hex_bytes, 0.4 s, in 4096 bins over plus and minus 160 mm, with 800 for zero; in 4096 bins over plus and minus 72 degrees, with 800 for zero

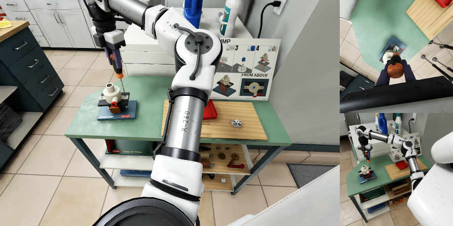R -207 321 545, -1 100 -1, 79 0 -61, 31. Base. Head -24 48. Camera 590, 0 74 67, 100 0 0

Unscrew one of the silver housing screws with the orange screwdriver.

80E83D7FE800800243CDC800800800800800
